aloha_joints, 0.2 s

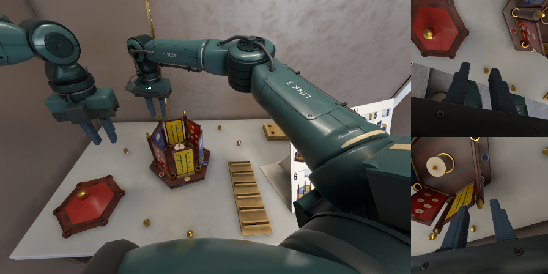R joints 100 11 -104 48 -74 89 69, 607 -110 205, -1 -1 -100, 54 84 -1, 30. L joints 120 16 -113 86 120 -80 43, 475 50 259, 0 1 -100, -31 -95 -1, 28. Torso joints 373. Base. Head -28 43. Camera 103 -38 527, 65 -34 -68, -46 -89 0
[2.090, 0.288, -1.976, 1.504, 2.090, -1.400, 0.754, 0.25, 1.752, 0.191, -1.817, 0.842, -1.297, 1.545, 1.197, 0.27, 0.373, 0.000, 0.000, 0.000, -0.482, 0.742]

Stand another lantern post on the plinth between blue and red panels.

[2.090, 0.287, -1.976, 1.504, 2.090, -1.400, 0.755, 0.25, 1.801, 0.275, -1.808, 0.931, -1.289, 1.578, 1.202, 0.31, 0.373, 0.000, 0.000, 0.000, -0.481, 0.742]
